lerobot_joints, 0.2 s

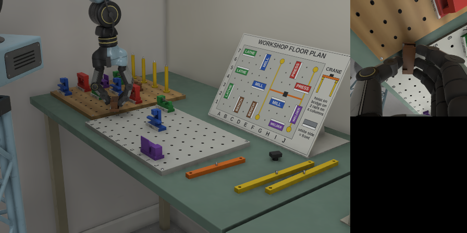R joints 4 43 -12 127 32 10 27, 550 -133 57, 3 -5 -100, 33 -94 6, 21, tips 0 -23 176, 30 22 178, 0 21 178, -30 21 178. Torso joints 609. Camera -813 -743 539, 90 26 -35, 28 -96 0
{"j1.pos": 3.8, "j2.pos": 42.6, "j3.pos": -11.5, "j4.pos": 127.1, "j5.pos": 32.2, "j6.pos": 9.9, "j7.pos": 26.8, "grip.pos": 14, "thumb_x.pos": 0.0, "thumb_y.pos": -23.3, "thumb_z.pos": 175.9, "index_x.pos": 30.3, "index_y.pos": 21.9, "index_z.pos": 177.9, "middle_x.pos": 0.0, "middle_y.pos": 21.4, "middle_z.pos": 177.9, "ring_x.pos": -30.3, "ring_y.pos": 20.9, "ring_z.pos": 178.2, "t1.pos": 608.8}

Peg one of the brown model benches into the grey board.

{"j1.pos": 5.3, "j2.pos": 41.9, "j3.pos": -13.2, "j4.pos": 131.2, "j5.pos": 39.9, "j6.pos": 8.2, "j7.pos": 35.1, "grip.pos": 4, "thumb_x.pos": 0.0, "thumb_y.pos": -12.6, "thumb_z.pos": 172.3, "index_x.pos": 30.3, "index_y.pos": 17.2, "index_z.pos": 176.5, "middle_x.pos": 0.0, "middle_y.pos": 16.8, "middle_z.pos": 175.9, "ring_x.pos": -30.3, "ring_y.pos": 15.4, "ring_z.pos": 176.0, "t1.pos": 608.9}
